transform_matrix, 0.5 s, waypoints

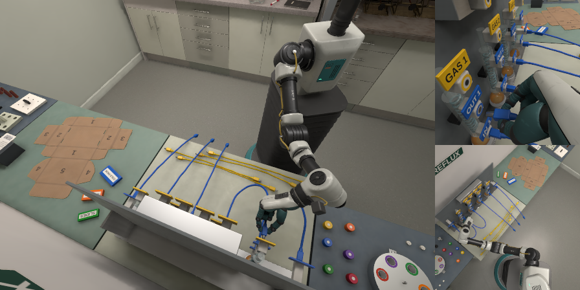R 639 -430 1024, 56 -34 -76, -52 -86 0, 2, tips 13 35 124, 17 59 125, 7 45 63, -10 43 56, -22 42 51. Base. Camera 753 -572 1679, -57 5 -82, 14 99 -4
matrix: 0.649 -0.517 0.558 0.639 -0.391 -0.856 -0.338 -0.430 0.653 0.001 -0.758 1.024; gripper: 0.002; thumb: 0.013 0.035 0.124; index: 0.017 0.059 0.125; middle: 0.007 0.045 0.063; ring: -0.010 0.043 0.056; little: -0.022 0.042 0.051
base: 0.000 0.000 0.000

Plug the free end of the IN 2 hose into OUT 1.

matrix: 0.645 -0.559 0.522 0.652 -0.421 -0.829 -0.369 -0.441 0.639 0.018 -0.769 1.023; gripper: 0.000; thumb: 0.019 0.064 0.111; index: 0.021 0.032 0.111; middle: 0.007 0.044 0.064; little: -0.021 0.041 0.051
